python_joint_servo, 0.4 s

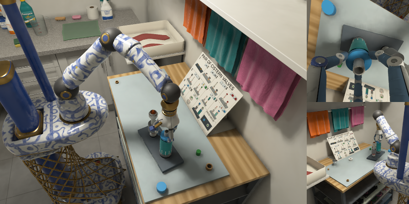R joints 6 42 -51 89 34 66 -147, 448 -322 1025, -1 -1 -100, 11 99 -1, 48, tips 0 -31 146, 29 17 147, -27 17 146. Torso joints 586. Base. Camera 195 -873 1815, 23 68 -70, 95 -32 0
arm.servo_j([0.104, 0.727, -0.885, 1.556, 0.588, 1.145, -2.570])
arm.gripper.move(0.048)
arm.move_thumb(0.000, -0.031, 0.146)
arm.move_index(0.029, 0.017, 0.147)
arm.move_middle(-0.027, 0.017, 0.146)
torso.move(0.586)
base.move(0.000, 0.000, 0.000)

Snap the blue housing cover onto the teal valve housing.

arm.servo_j([0.107, 0.732, -0.880, 1.561, 0.591, 1.134, -2.573])
arm.gripper.move(0.034)
arm.move_thumb(0.000, -0.010, 0.138)
arm.move_index(0.000, 0.000, 0.133)
arm.move_middle(0.000, 0.004, 0.134)
